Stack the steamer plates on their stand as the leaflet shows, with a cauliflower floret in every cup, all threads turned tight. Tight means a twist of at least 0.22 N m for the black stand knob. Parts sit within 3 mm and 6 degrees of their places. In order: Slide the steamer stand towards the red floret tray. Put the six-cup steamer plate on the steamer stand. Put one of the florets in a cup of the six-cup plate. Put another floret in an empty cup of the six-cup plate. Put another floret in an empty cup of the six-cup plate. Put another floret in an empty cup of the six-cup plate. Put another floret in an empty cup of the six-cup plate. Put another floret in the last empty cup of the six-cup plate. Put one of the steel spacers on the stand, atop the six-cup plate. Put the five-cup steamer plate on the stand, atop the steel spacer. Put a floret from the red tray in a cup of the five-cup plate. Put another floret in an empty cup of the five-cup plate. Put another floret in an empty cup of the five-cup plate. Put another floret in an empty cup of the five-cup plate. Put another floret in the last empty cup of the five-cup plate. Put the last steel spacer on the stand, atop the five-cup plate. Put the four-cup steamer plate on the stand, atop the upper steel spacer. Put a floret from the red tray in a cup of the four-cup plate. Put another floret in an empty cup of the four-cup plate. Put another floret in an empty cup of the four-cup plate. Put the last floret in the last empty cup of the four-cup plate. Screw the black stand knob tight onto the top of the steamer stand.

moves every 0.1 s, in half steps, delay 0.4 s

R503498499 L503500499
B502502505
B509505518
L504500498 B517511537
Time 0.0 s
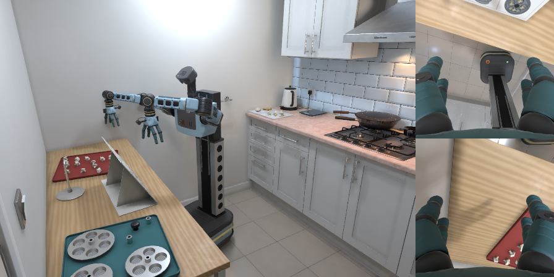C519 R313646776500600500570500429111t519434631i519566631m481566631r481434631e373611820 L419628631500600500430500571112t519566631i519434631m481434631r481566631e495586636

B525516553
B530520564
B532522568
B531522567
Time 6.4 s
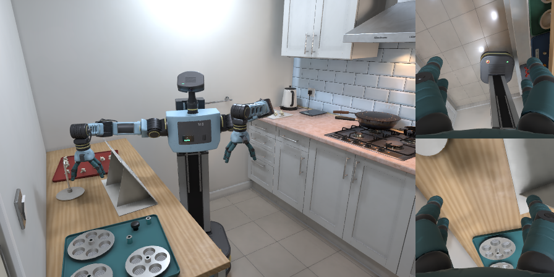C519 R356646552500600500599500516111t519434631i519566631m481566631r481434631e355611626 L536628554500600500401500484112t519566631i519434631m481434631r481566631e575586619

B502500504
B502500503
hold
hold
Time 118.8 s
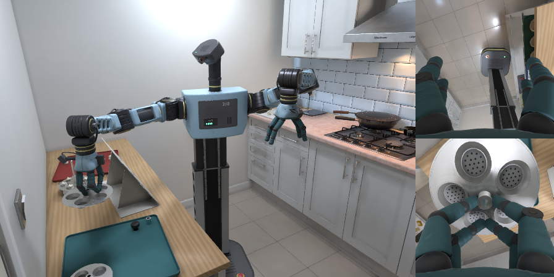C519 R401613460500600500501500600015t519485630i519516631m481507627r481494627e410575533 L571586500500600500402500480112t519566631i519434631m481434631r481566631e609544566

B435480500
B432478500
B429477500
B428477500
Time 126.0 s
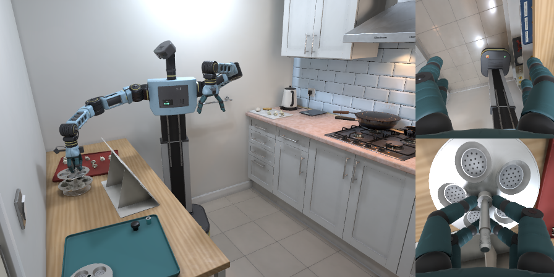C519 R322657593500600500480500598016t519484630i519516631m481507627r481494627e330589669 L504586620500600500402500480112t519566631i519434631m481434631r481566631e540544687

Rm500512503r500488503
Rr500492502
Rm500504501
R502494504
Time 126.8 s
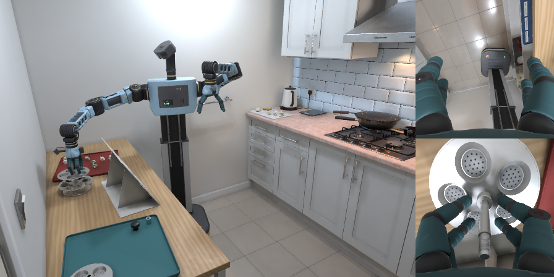C519 R322657593500600500480500598033t519475631i519525631m481523631r481477631e330589669 L504586621500600500402500480112t519566631i519434631m481434631r481566631e540544687

R525404510
R541430521
R540470549501496498500
R525498577501494498500
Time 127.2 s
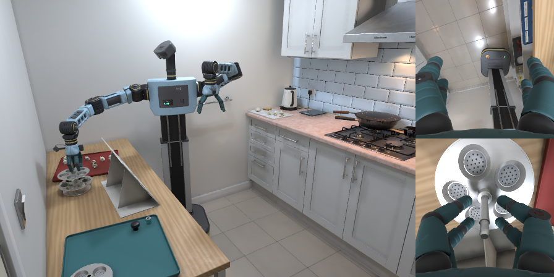C519 R322654593500600500480500598033t519475631i519525631m481524631r481476631e329587670 L504586620500600500402500480112t519566631i519434631m481434631r481566631e540544687

R498524614501492498500
R476536643501490498500
R459544661501488498500
R451546669501488498500e470424630
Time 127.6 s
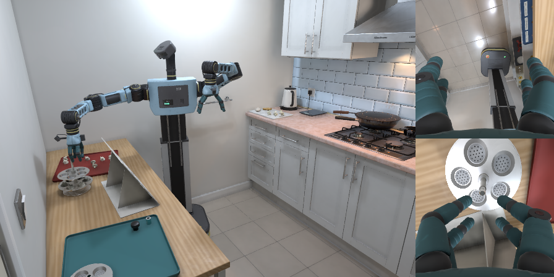C519 R326640596499600499479500598033t519475631i519525631m481525631r481476631e326583673 L504586621500600500402500480112t519566631i519434631m481434631r481566631e540544687

R446548669501488498500e485426622
R444548668501488498500e497430619
R444550668502488497500e506438608
R442550668503488499500e514444601
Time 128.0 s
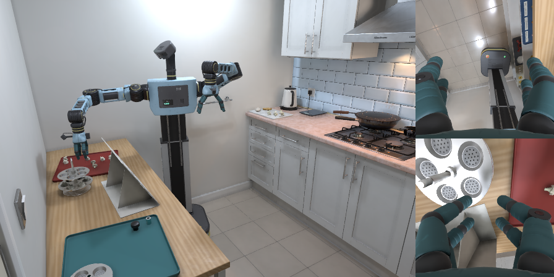C519 R325644611499600499475501597033t519475631i519525631m481525631r481476631e318576690 L504586620500600500402500480112t519566631i519434631m481434631r481566631e540544687

R442548668503488499500e519450593
R442548668503488499500e522460585
R443546667501488498500
R444546665501488498500
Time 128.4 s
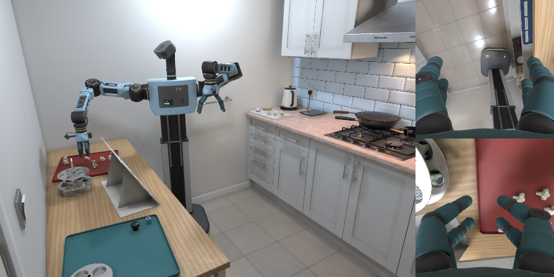C519 R316652639499600499468501595033t519475631i519525631m481525631r481476631e317564709 L504586621500600500402500480112t519566631i519434631m481434631r481566631e540544687

R445546660500488500500
R447542653500488500500e523494562
R457536628502490501500e518502551
R468526597502492501500
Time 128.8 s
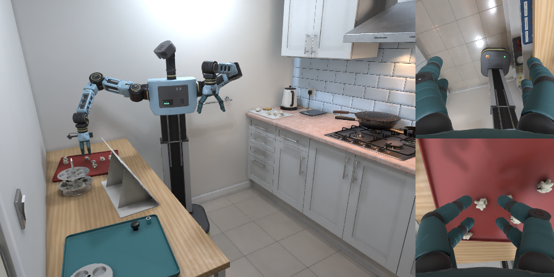C519 R306660665500600500462500592033t519475631i519525631m481525631r481476631e320557724 L504586621500600500402500480112t519566631i519434631m481434631r481566631e540544687

R481516560
hold
hold
hold
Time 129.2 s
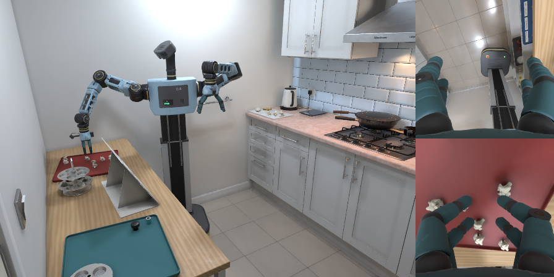C519 R299666686500600499457501590033t519475631i519525631m481525631r481476631e323556734 L504586621500600500402500480112t519566631i519434631m481434631r481566631e540544687

hold
hold
R504520505500498500500
R507542507
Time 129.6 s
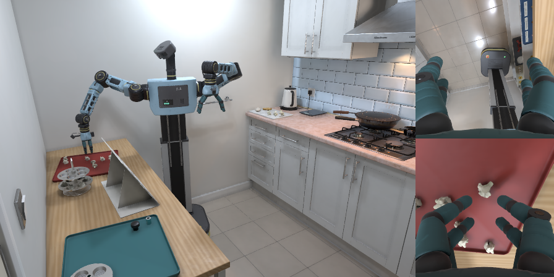C519 R295669695500600500454500589033t519475631i519525631m481525631r481476631e324556736 L504586621500600500402500480112t519566631i519434631m481434631r481566631e540544687

R506562506500496500500
R505564503t500506500i500494500m500494500r500505500
R502546504i500489500m500489500r500510500
Rt500506500
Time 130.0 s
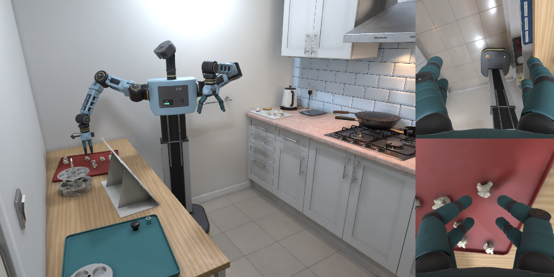C519 R295671696500600500454500589033t519475631i519525631m481525631r481476631e324556736 L504586621500600500402500480112t519566631i519434631m481434631r481566631e540544687

R502508504t500506500i500495500m500495500r500504500
Rt500502499
Rt500505498i500494497m500496498r500504498
R502498501t500506497i500489496m500492497r500508497
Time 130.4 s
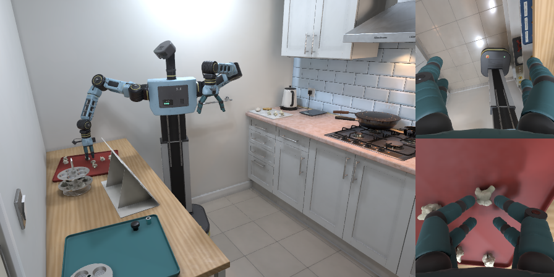C519 R296680696500600500452500588022t519480631i519519631m481518631r481481631e321561732 L504586620500600500402500480112t519566631i519434631m481434631r481566631e540544687

R502478501
R502454497t500506498i500489496r500506498e515478525
R514428473500504500500r500503499
R524414439500510500500
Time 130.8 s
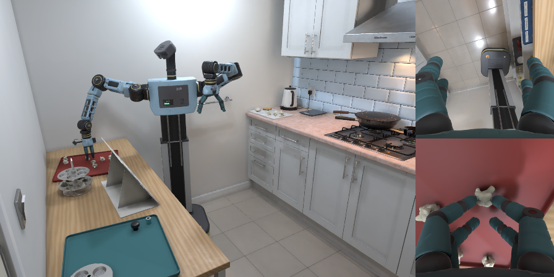C519 R296680696500600500452500588019t519482631i519517631m481514630r481485630e321562731 L504586621500600500402500480112t519566631i519434631m481434631r481566631e540544687

R541418397500514500500
R551428363500518500500e489486459
R558438343498520499500
R562442334498522499500
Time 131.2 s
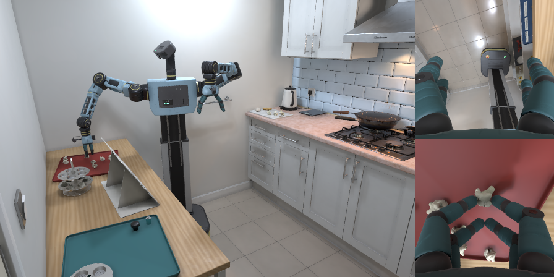C519 R297673694500600500453500588018t519483630i519517631m481508628r481492628e322559733 L504586621500600500402500480112t519566631i519434631m481434631r481566631e540544687

R564444333498524499500
R567444333498524499500
R567446333498522499500e476552407
R566450332498522499500e480566397
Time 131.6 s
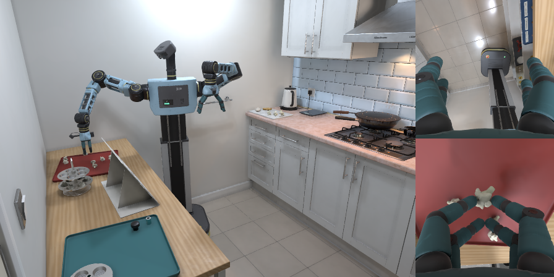C519 R304662674500600501461499592018t519483630i519517631m481508628r481492628e322555729 L504586620500600500402500480112t519566631i519434631m481434631r481566631e540544687

R565456329499522502500
R565460329499524502500
R566468327499524502500
R568474329497524501500
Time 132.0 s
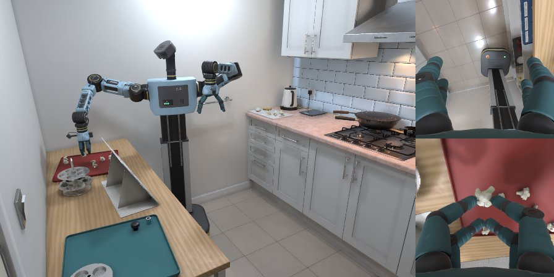C519 R314654648500600501473499596018t519483630i519517631m481508628r481492628e318560716 L504586621500600500402500480112t519566631i519434631m481434631r481566631e540544687

R568484331497522501500
R564490341497522501500
R555496368499518502500
R543498401499514502500
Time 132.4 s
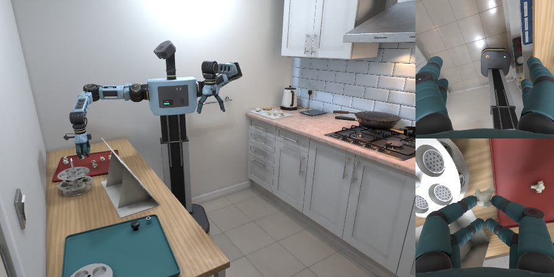C519 R323648621500600501485499599018t519483630i519517631m481508628r481492628e317572697 L504586620500600500402500480112t519566631i519434631m481434631r481566631e540544687

R526498443
R514498473
hold
hold
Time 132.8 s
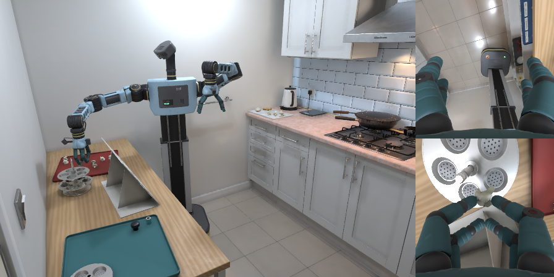C519 R332647596501600501497499600018t519483630i519517631m481508628r481492628e326585675 L504586620500600500402500480112t519566631i519434631m481434631r481566631e540544687

hold
hold
hold
hold
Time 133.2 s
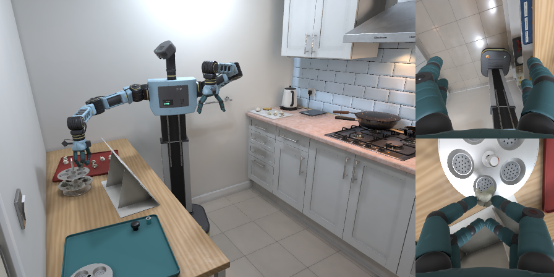C519 R335647591500600501499499600018t519483630i519517631m481508628r481492628e331588667 L504586621500600500402500480112t519566631i519434631m481434631r481566631e540544687

hold
R499498502
hold
hold
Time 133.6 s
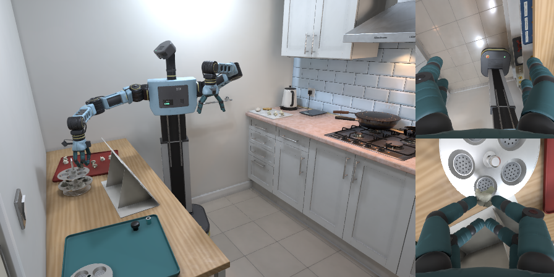C519 R334647591500600501499499600018t519483630i519517631m481508628r481492628e331588667 L504586620500600500402500480112t519566631i519434631m481434631r481566631e540544687

hold
R502498504
hold
hold
R502518504500502500500
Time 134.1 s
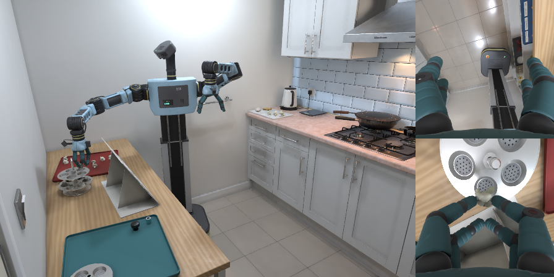C519 R334647590500600501499499600018t519483630i519517631m481508628r481492628e331588667 L504586621500600500402500480112t519566631i519434631m481434631r481566631e540544687

R504540505500506500500
R505558503
R505560503t500504499i500491497
R502544504t500501500i500497499
Rt500499500i500501500m500501500r500499500e504500498
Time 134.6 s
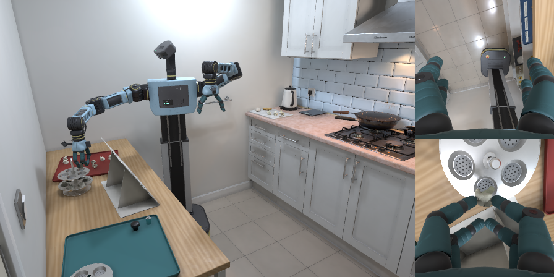C519 R334648591500600501499499600018t519483630i519517631m481508628r481492628e331588667 L504586621500600500402500480112t519566631i519434631m481434631r481566631e540544687

R502508504497500501500t500497500i500503500m500503500r500497500
Rt500495500i500505500m500506501r500494501
hold
Rt500499500m500508501r500492501
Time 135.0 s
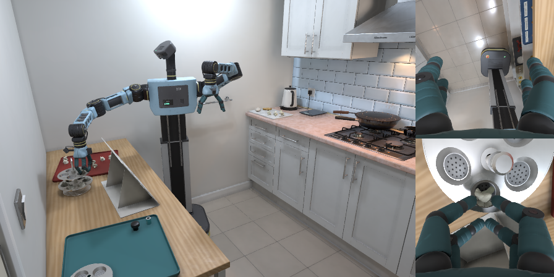C519 R334657591500600501502499600019t519482631i519517631m481508628r481492628e332591667 L504586620500600500402500480112t519566631i519434631m481434631r481566631e540544687

R501498503i500502500m500509502r500492502
R501494503t500501500m500508502r500492502
R501476503t500499500m500506501
R500456507t500499500m500504501r500496501
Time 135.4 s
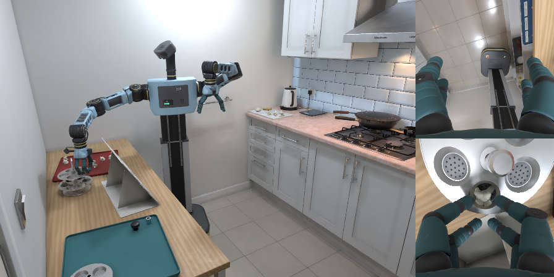C519 R335658591500600500501500600028t519477631i519521631m481513629r481487629e332590667 L504586621500600500402500480112t519566631i519434631m481434631r481566631e540544687

R492442526500496500500
R481440553500490500500t500498500i500502500m500503500r500496500
R464452592500482500500m500503500r500497500
R448468627500476500500
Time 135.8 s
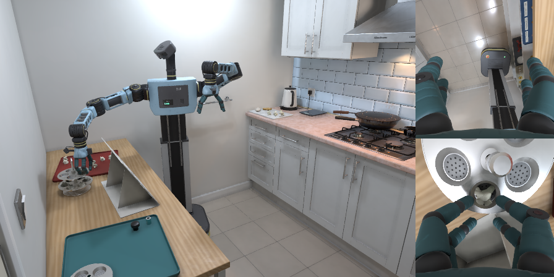C519 R334656591500600500501500600029t519477631i519523631m481521631r481479630e332590667 L504586620500600500402500480112t519566631i519434631m481434631r481566631e540544687

R434486651503470499500
R425498661503468499500
R416510660503466499500
R406520656503466499500
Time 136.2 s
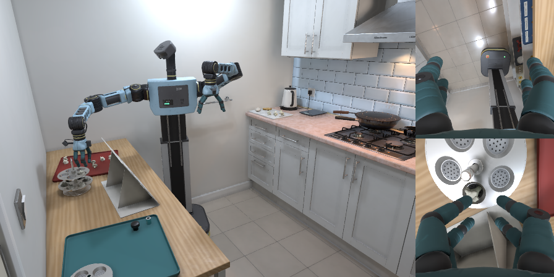C519 R331648599500600499496501600032t519475631i519524631m481524631r481476631e326585673 L504586620500600500402500480112t519566631i519434631m481434631r481566631e540544687

R397528648501466498500e494432602
R391534643501468498500e501446588
R385538637501468498500e504462575
R383542633501468498500e506474559
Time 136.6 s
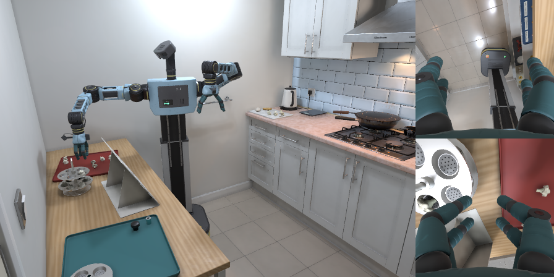C519 R319648622499600499479501598033t519475631i519525631m481525631r481475631e317574694 L504586621500600500402500480112t519566631i519434631m481434631r481566631e540544687

R381544629502468501500e505488549
R379544628502468501500
R379544628501468503500
R379544628501466503500
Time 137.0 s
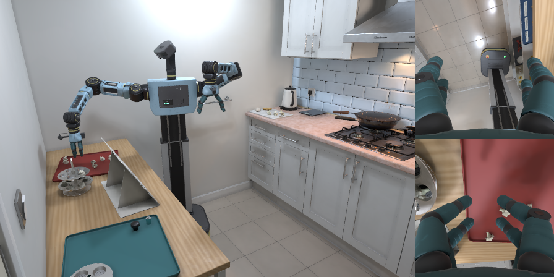C519 R302654644500600499462501593033t519475631i519525631m481525631r481475631e317564709 L504586621500600500402500480112t519566631i519434631m481434631r481566631e540544687

R383544623499468502500
R390542616501468503500
R409534595501474503500
R432524572501480503500
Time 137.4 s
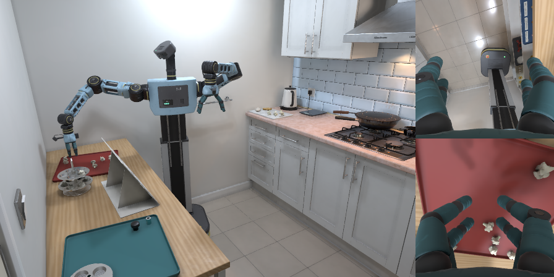C519 R283661663501600500447500585033t519475631i519525631m481525631r481475631e317563716 L504586621500600500402500480112t519566631i519434631m481434631r481566631e540544687

R458512544
hold
hold
hold
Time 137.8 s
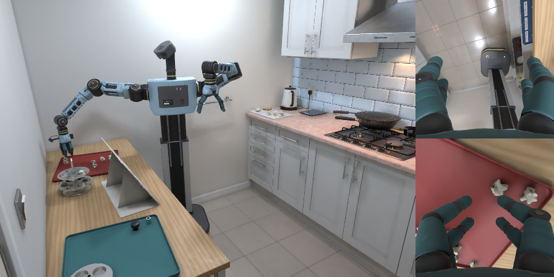C519 R267668680501600500434501575033t519475631i519525631m481525631r481475631e317567718 L504586621500600500402500480112t519566631i519434631m481434631r481566631e540544687

hold
hold
R502522504500498500500
R502546504e495532482
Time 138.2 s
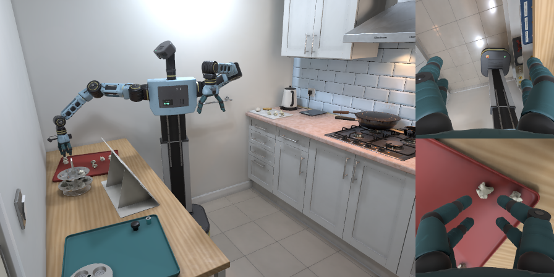C519 R263669684500600500432500573033t519475631i519525631m481525631r481475631e316570718 L504586621500600500402500480112t519566631i519434631m481434631r481566631e540545687

R502564504
R502566501500498500500t500506500i500494500m500494500r500505500
R501546503t500502500i500498500m500498500r500501500
R501524503t500504499i500493499m500493499r500507499
Rt500505500i500495500m500495500r500504500
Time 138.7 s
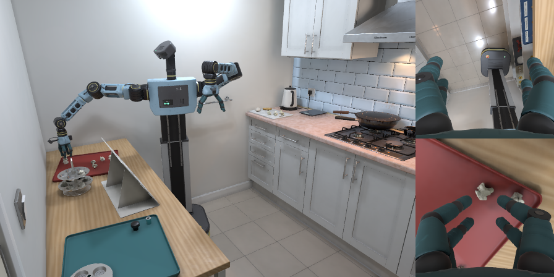C519 R263673685500600500431500572033t519475631i519525631m481525631r481475631e316572717 L504586621500600500402500480112t519566631i519434631m481434631r481566631e540544687

Rt500504500
Rt500499500i500501500m500496500r500503500
Rt500498500m500496501r500504501
Rm500497500
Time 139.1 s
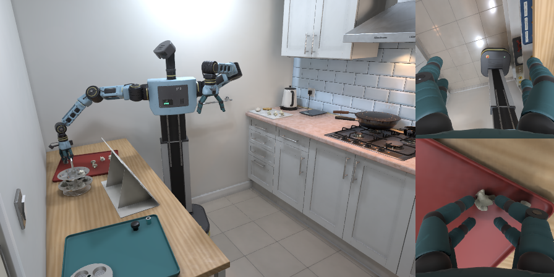C519 R263680684500600500431500572025t519479631i519520631m481521631r481479630e316577713 L504586620500600500402500480112t519566631i519434631m481434631r481566631e540544687

Rt500501500i500498500m500499500r500499500
Rt500505499i500492498m500495498r500504498
R503494502t500508498i500488497m500491497r500508497
R503478502t500506498i500491497m500493497r500507497
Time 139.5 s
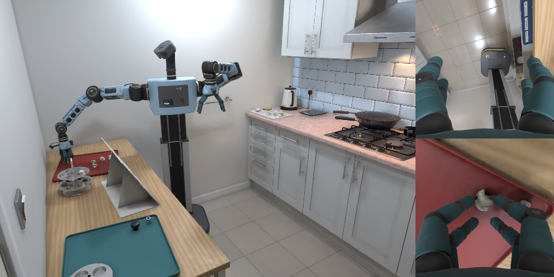C519 R263680685500600500431500572026t519479631i519521631m481516631r481483631e316577712 L504586621500600500402500480112t519566631i519434631m481434631r481566631e540544687

R506458499t500506498i500491497r500505498
R517434482i500491497
R534418460500502500500t500506499i500490497m500499500r500502500
R560416429500504500500i500489497m500498500r500502500
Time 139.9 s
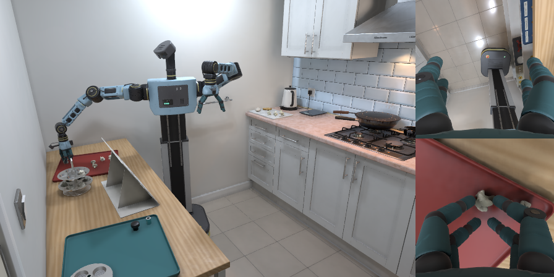C519 R263680685500600500431500572022t519480631i519519631m481510629r481488629e316577712 L504586621500600500402500480112t519566631i519434631m481434631r481566631e540544687

R581422402500506500500t500507498
R595430385500506500500e503466495
R601438375498506499500
R604440372498506499500
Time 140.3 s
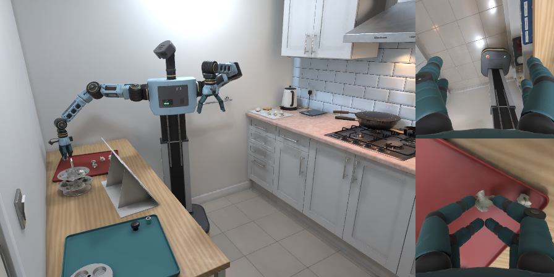C519 R266671681500600500431500572022t519481631i519519631m481507628r481491628e316572716 L504586621500600500402500480112t519566631i519434631m481434631r481566631e540544687

R605444373498508499500
R605446373
R608450373499508497500
R609454371498508499500
